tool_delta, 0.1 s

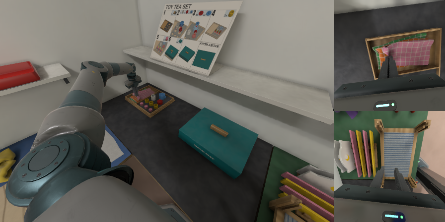R 515 396 -56, -2 100 2, -77 0 -64, 37. L -272 565 837, -2 99 14, 68 -9 73, 2. Base. Head 38 42. Camera 1378, 0 67 74, 100 0 0

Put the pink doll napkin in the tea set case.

R500500500500500500500 L500500500502500500527 B500500500 E500500
